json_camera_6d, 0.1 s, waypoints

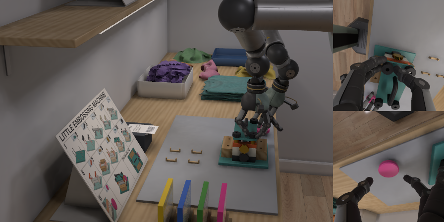R 383 37 1871, -29 82 49, -47 32 -82, 70, tips 0 -45 145, 23 103 129, 0 43 147, -23 101 131. L 291 72 1598, 0 93 36, -100 -1 4, 23, tips 0 19 144, 23 -13 145, 0 -22 147, -23 -95 135. Base. Camera 765, -1 -94 -35
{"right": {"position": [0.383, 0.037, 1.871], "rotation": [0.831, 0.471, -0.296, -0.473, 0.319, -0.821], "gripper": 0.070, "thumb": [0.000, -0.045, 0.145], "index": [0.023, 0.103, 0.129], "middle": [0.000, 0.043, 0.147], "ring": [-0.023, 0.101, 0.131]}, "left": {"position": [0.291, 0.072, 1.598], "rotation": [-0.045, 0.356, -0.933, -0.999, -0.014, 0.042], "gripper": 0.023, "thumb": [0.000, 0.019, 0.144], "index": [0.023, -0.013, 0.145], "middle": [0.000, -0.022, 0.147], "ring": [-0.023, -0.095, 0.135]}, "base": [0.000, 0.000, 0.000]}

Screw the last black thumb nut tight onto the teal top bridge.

{"right": {"position": [0.384, 0.037, 1.871], "rotation": [0.837, 0.465, -0.290, -0.464, 0.319, -0.826], "gripper": 0.070, "thumb": [0.000, -0.045, 0.145], "index": [0.023, 0.102, 0.129], "middle": [0.000, 0.043, 0.147], "ring": [-0.023, 0.103, 0.129]}, "left": {"position": [0.291, 0.071, 1.598], "rotation": [-0.338, 0.339, -0.878, -0.941, -0.118, 0.317], "gripper": 0.009, "thumb": [0.000, 0.010, 0.141], "index": [0.023, -0.009, 0.144], "middle": [0.000, -0.011, 0.144], "ring": [-0.023, -0.094, 0.137]}, "base": [0.001, 0.001, 0.001]}
